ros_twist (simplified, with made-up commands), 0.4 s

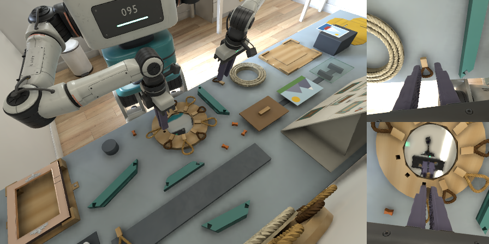R 354 -27 869, 2 -6 -100, 97 23 1, 7. L 223 292 867, -22 -7 -97, 28 -96 1, 27. Base. Camera 786 -62 1420, -59 15 -79, 39 92 -11

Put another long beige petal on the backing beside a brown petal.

right_twist: {linear: {x: -0.018, y: -0.010, z: -0.049}, angular: {x: 0.00, y: 0.00, z: -0.13}}
right_gripper: {position: 0.006}
left_twist: {linear: {x: -0.011, y: 0.016, z: -0.041}, angular: {x: 0.00, y: 0.00, z: 0.00}}
left_gripper: {position: 0.027}
cmd_vel: {linear: {x: 0.000, y: 0.000}, angular: {z: 0.000}}
